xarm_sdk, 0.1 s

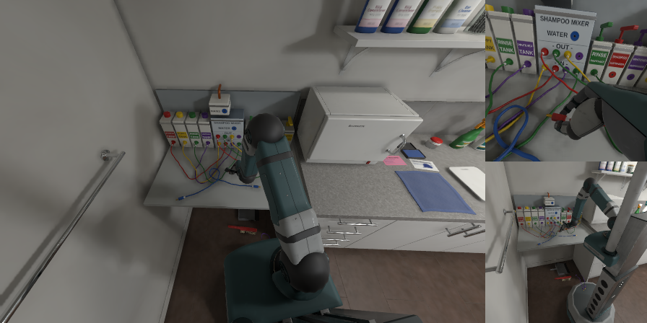R 609 127 889, 27 50 -83, 89 -45 2, 3, tips 16 33 124, 17 58 126, 7 45 63. Base. Head -10 49. Camera 17 160 1661, 64 -11 -76, -17 -99 0
arm.set_servo_cartesian([608.6, 126.6, 888.8, 178.4, -34.4, 64.2])
arm.set_gripper_position(31)
arm.move_thumb(16.1, 33.1, 123.7)
arm.move_index(17.3, 58.2, 125.8)
arm.move_middle(6.6, 45.0, 62.5)
base.move(0.0, 0.0, 0.0)
head.move(-9.7, 49.3)

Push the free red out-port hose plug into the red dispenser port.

arm.set_servo_cartesian([608.4, 92.7, 924.1, 185.2, -38.2, 50.7])
arm.set_gripper_position(0)
arm.move_thumb(18.0, 45.2, 120.0)
arm.move_index(18.7, 44.7, 121.1)
arm.move_middle(6.6, 45.0, 62.4)
head.move(-9.8, 49.3)
